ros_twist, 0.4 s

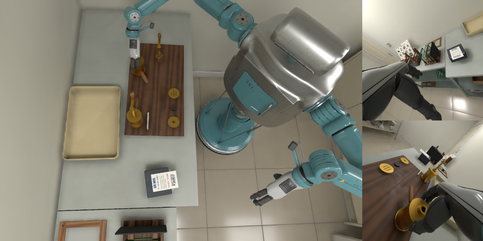R 419 -508 116, 0 0 -100, 70 72 0, 61, tips 15 8 125, 21 83 125, 4 84 125. L 440 280 337, 0 0 -100, -100 0 0, 96, tips 15 12 123, 21 -106 124, 4 -106 125. Base. Camera 725 49 1142, -25 -17 -95, -76 65 9

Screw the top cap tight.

right_twist: {linear: {x: 0.000, y: 0.000, z: -0.001}, angular: {x: 0.01, y: 0.01, z: -1.44}}
right_gripper: {position: 0.046}
right_thumb: {thumb_x: 0.000, thumb_y: 0.000, thumb_z: 0.000}
right_index: {index_x: 0.000, index_y: 0.000, index_z: 0.000}
right_middle: {middle_x: 0.000, middle_y: 0.000, middle_z: 0.000}
left_twist: {linear: {x: 0.000, y: 0.000, z: 0.000}, angular: {x: 0.00, y: 0.00, z: 0.00}}
left_gripper: {position: 0.096}
left_thumb: {thumb_x: 0.000, thumb_y: 0.000, thumb_z: 0.000}
left_index: {index_x: 0.000, index_y: 0.000, index_z: 0.000}
left_middle: {middle_x: 0.000, middle_y: 0.000, middle_z: 0.000}
cmd_vel: {linear: {x: 0.000, y: 0.000}, angular: {z: 0.000}}
